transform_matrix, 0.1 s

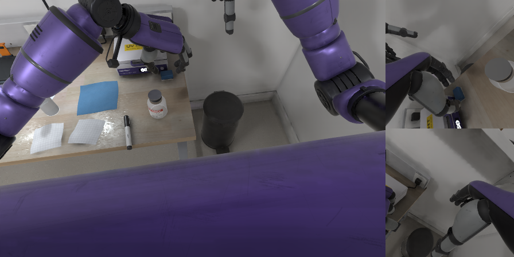R 851 -233 227, 0 0 -100, 100 0 0, 168, tips 26 -18 216, 37 182 218, 7 183 219, -22 184 213, -49 181 180. L 774 -9 62, 28 3 -96, -8 100 0, 64, tips 26 -37 218, 42 -127 220, 11 -127 219, -17 -70 116, -38 -68 104. Camera 129 -10 663, 51 -8 -86, -15 -99 0
right matrix: 0.000 1.000 -0.001 0.851 1.000 0.000 -0.001 -0.233 -0.001 -0.001 -1.000 0.227; gripper: 0.168; thumb: 0.026 -0.018 0.216; index: 0.037 0.182 0.218; middle: 0.007 0.183 0.219; ring: -0.022 0.184 0.213; little: -0.049 0.181 0.180
left matrix: -0.956 -0.080 0.282 0.774 -0.075 0.997 0.027 -0.009 -0.284 0.004 -0.959 0.062; gripper: 0.064; thumb: 0.026 -0.037 0.218; index: 0.042 -0.127 0.220; middle: 0.011 -0.127 0.219; ring: -0.017 -0.070 0.116; little: -0.038 -0.068 0.104

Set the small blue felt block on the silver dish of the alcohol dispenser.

left matrix: -0.954 -0.085 0.287 0.778 -0.081 0.996 0.023 -0.007 -0.288 -0.001 -0.958 0.043; thumb: 0.027 -0.037 0.218; index: 0.042 -0.127 0.219; ring: -0.018 -0.071 0.116; little: -0.037 -0.068 0.104
